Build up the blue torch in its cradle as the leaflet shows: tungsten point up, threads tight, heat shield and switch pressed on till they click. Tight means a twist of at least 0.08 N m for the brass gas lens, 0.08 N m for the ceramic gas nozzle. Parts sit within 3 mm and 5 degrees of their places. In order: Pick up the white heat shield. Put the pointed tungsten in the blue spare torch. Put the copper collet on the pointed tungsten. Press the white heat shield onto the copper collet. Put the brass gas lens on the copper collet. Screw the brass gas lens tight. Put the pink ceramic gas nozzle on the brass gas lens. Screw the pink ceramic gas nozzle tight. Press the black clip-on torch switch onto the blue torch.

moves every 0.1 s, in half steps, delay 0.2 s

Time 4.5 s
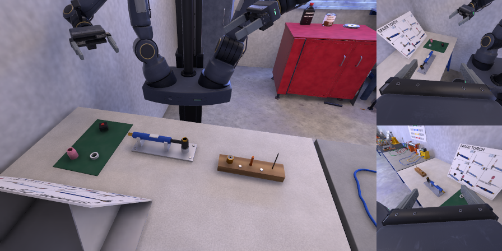C540 R425561418556535425421496439110e445498501 L534544411414547483487511599110e580505498

hold
B502505495
B506518482
B510532468
L511502497 B514541459
B514542458
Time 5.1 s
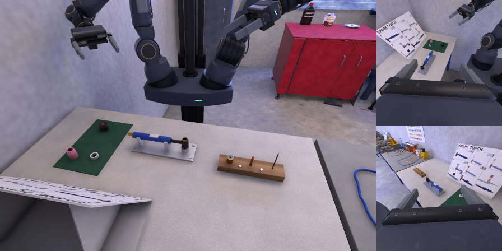C540 R429560419551535421417496445110e453498501 L537544405413547489494511599110e587505490

R497500501 B512537463
B508524475
hold
hold
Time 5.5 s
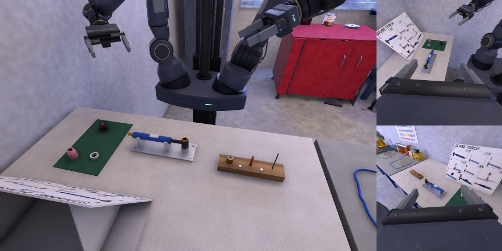C540 R436560420543535417412495452110e468498500 L543544395412547497503511599110e600505475

hold
hold
hold
hold
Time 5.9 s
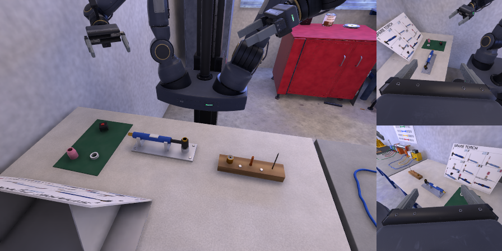C540 R435560421543535417412496453110e468498500 L541544396412547497503511599110e600505474

hold
R486530469504502500490 L516530477503488499489
R473558434508506502479 L531560449504478498478
R468570419508508502500 L536572437505474496500
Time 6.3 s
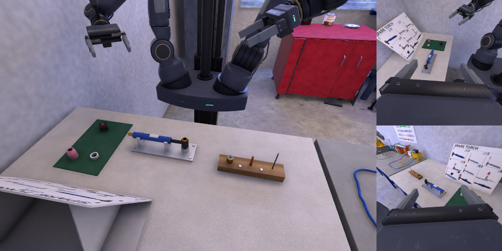C540 R434563418543536417412496453110e464498499 L543546394412548495500511599110e600504474

R468570422508508502470 L536570440506474497466
R469570425510508503500 L538572441505474499500
R469568425510508503488 L538572441504472498477
R468568422510508503500 L540570442505472496500
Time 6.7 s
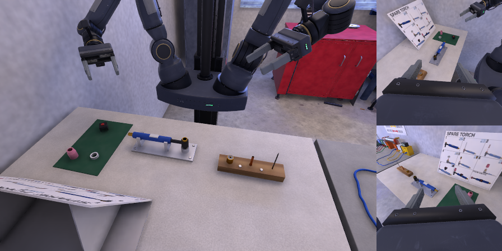C540 R427578400538542418410498457079e442502494 L551562380415550480481506598076e597502464

R468570422510508503490 L540570442505474496489
R469568425510508503500 L540570442505474496500
R471568426508508502492 L540570442505472496488
R475570431508508502500 L539570444504472498500
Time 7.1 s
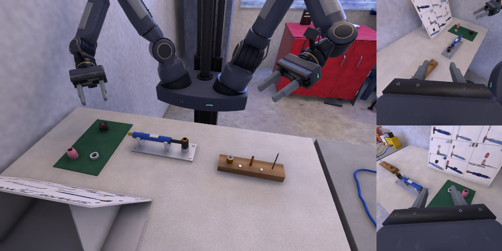C540 R420594383533549419408499462058e422511483 L559578367422553466461504592054e594502450

R481572436510508503500 L539570444504474498489
R493572448510508503500 L541568445504474498500
R504572461508508502500 L537568447505472496500
R505546480505506503500 L519570455505472496500
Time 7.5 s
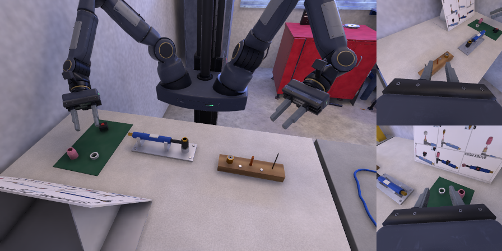C540 R416610369528555421406500466050e411523470 L567594354432555453444501583031e593506435

L499566465504476498500
L496538484503486499500
R501498503
L499498502
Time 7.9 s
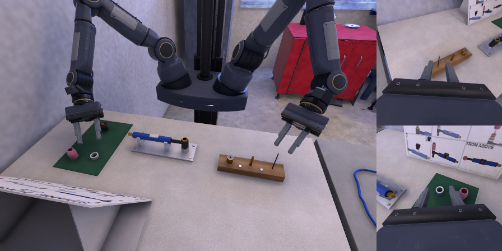C540 R416616366526557422405500469050e408527467 L569607346441559444431500572031e592511424

hold
hold
hold
L500498504
R501496503
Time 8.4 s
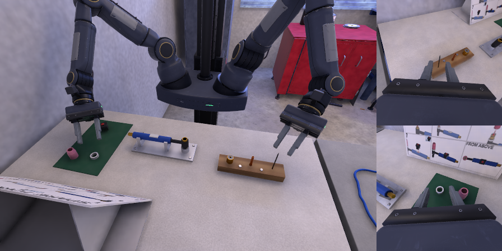C540 R417616366526557422405500469050e408527467 L569607346442559444431500572031e592510424

Re495504504 L501496503
hold
hold
hold
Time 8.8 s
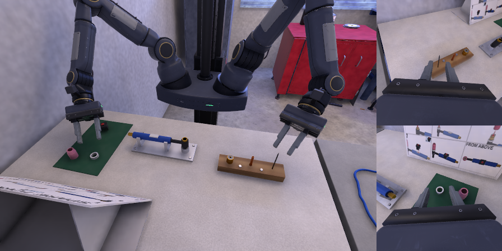C540 R416616366525557422405500469050e407527467 L569607346442559444431500572031e592510425

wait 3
R506516490 L490512490
R510532478 L478526478
R510538474 L477526475
R507532479 L482518483
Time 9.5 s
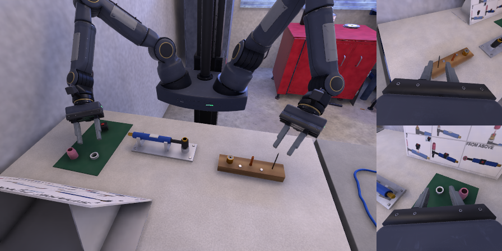C540 R417618364526557422405500469050e405531465 L567609344441559444431500572031e591512421

R506524485 L491508492
R506518490
R503510495
hold
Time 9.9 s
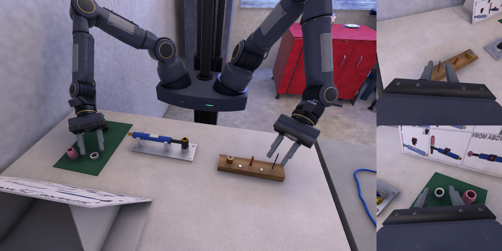C540 R419625359526557422405500469050e401537461 L564613341442559444431500572031e590514418

hold
R501498503500500500460 L501498503500498500469
R502500501500500500460
R502498501500500500460
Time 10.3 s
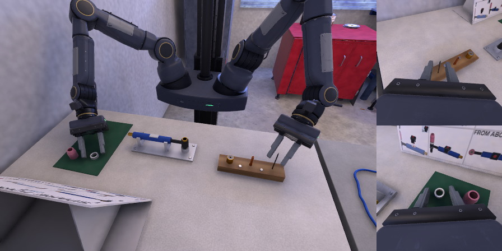C540 R419626359526557422405500469050e401538461 L564613341442559444430500572031e590514418

hold
hold
R501500503498500499463
hold
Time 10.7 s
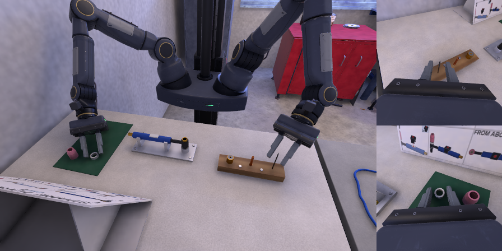C540 R419626359526557422405500469026e401538461 L564613341442559443430500571013e590514418

hold
hold
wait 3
R499472502 L501478503
R501446503 L501452503
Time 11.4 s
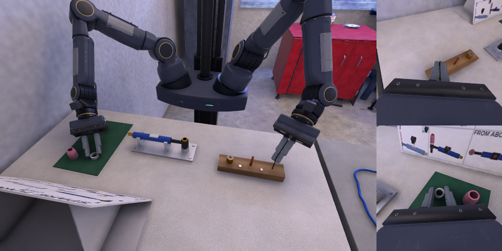C540 R419626359526556421405500469026e401539461 L564613341442559443430500571002e590514418

R505434503 L498430503
R507436504 L490418506500502500500
R517446510500496500500 L475422511500508500500
R533460519500490500500 L457438519500514500500
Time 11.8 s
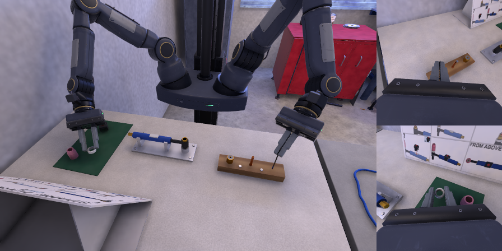C540 R419615359526556421405500469026e409527463 L564601341442559443430500571002e590508428

R545470526500486500500 L431464528500522500500
R556476532500486500500 L412490537500530500500
R560478532500486500500 L405502542500534500500
R562478533500484500500 L402504543499536502500
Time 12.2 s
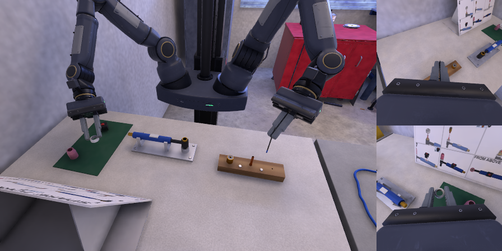C540 R427607363531556424407500462026e414520466 L552591346435559451440500580002e588505434

R559480534500482500500 L405504542499536502500
R559478534500484500500 L402506543500538500500
R561478535500484500500 L401504545500538500500e466504471
R560478536500484500500 L410504541500534500500
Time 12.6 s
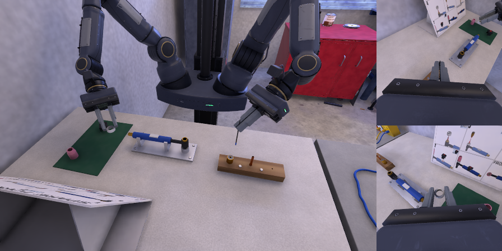C540 R440603370540556428413500451026e419515471 L530592355424559471464500593002e585506430

R558480535500484500500 L447502525500520500500
R556480532500484500500 L482500511
R537486521500490500500
hold
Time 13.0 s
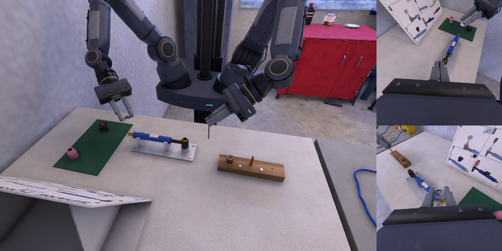C540 R453598378548556433419500441026e424511475 L514593362420559486483500599002e580506426

hold
hold
hold
hold
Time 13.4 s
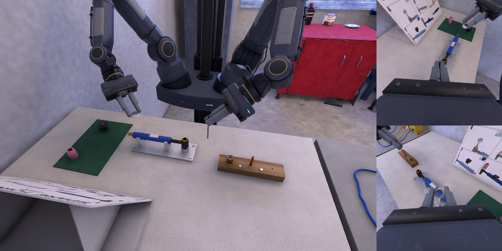C540 R456597379550557435421500439026e424511475 L515593362420559486483500599002e580506426

L503498502
hold
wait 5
L471500507
L440500512
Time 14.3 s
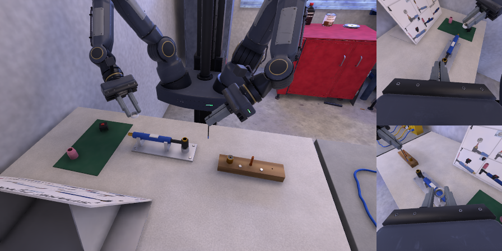C540 R456597379550557435421500439026e424511475 L515593362420559486483500599002e580506426

L429500515
L434500515
L449510513
L466520508
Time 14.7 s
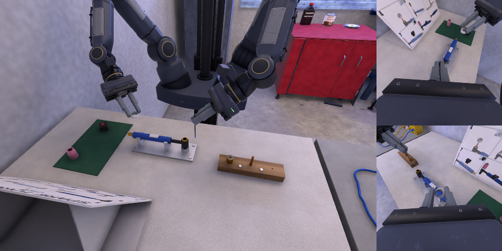C540 R456597379550557435421500439026e424511475 L501593364420559486483500599002e575507424

L484530504
L496538502
L501538503
L502534501
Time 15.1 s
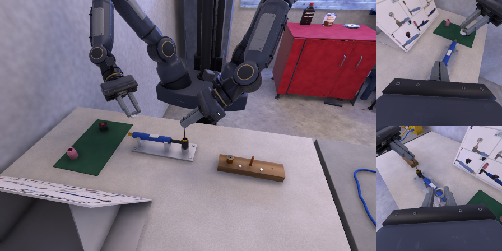C540 R456597379550557435421500439026e424511475 L496600365420559486483500599002e572509420

L502530501
L501528503
L501522503
L502518501500500500520
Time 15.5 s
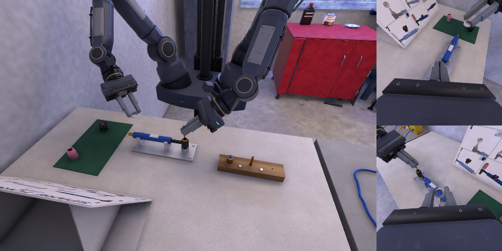C540 R456597379550557435421500439026e424511475 L496607365420559486483500599002e572512414

hold
hold
hold
hold
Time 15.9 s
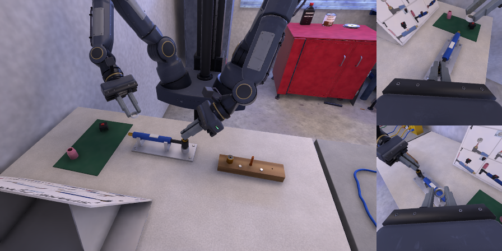C540 R456597379550557435421500439026e424511475 L496609365420559486483500599020e571514413

hold
hold
hold
L528480507
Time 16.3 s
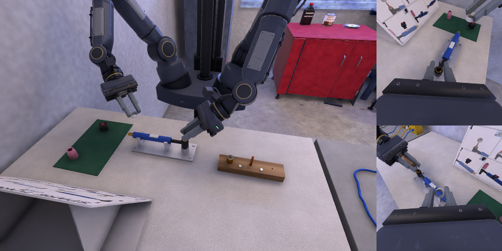C540 R456597379550557435421500439026e424511475 L496609365420559486483500599022e571513413

L560464509500498500500
L580470497500490500500
L591488482500482500503
L598500473500478500500
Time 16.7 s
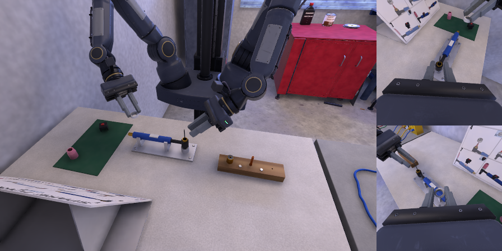C540 R456597379550556435421500439026e424511475 L507604365421559483480500598022e577510419

L604504472500476500505
L605504470500476500500
L603504469500476500507
L603504469500476500500
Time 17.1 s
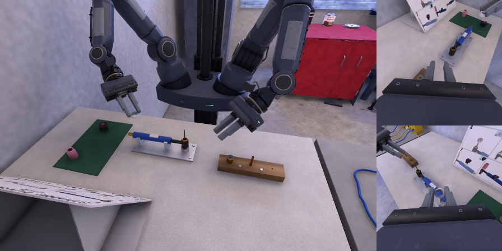C540 R456597379550556435421500439026e424511475 L529605358425559470463500593027e585509424

L598504469500474500500
L582516469500474500500e508508493
L559526474500476500500e501512482
L528518486500486500500
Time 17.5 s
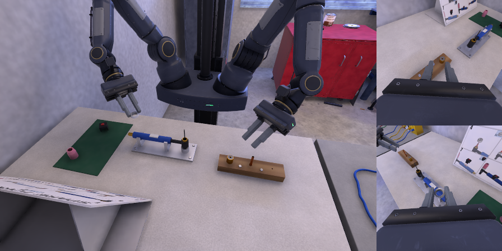C540 R456597379550557435421500439026e424511475 L550607351432559456445500584029e589510424

L511504497
hold
hold
hold
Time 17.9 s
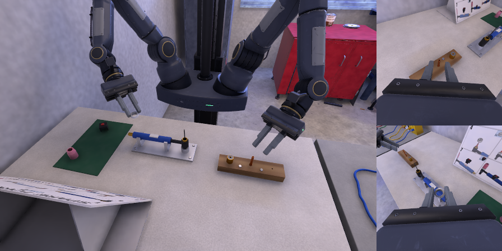C540 R456597379550557435421500439026e424511475 L554609349435559452440500580029e589511422

hold
L497498501
L496498502
hold
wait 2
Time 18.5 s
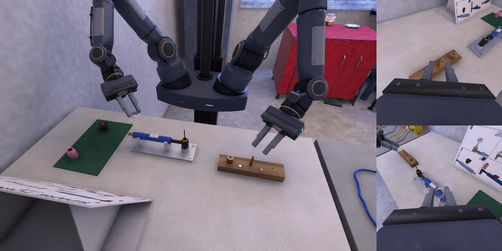C540 R456597379550557435421500439026e424511475 L554609349435559452440500580029e589511423

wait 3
L489512491
L478524483
L477524480
L481516485
L490508494
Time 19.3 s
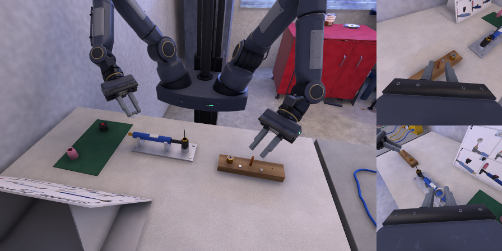C540 R456597379550557435421500439026e424511475 L550613346435559452440500580029e588514417

L497500501
hold
L499498502500500500471
hold
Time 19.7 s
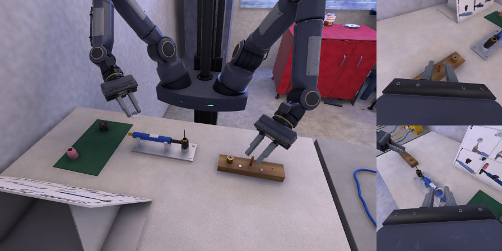C540 R456597379550557435421500439026e424511475 L548615345435559452440500580029e587514416

hold
hold
hold
hold
hold
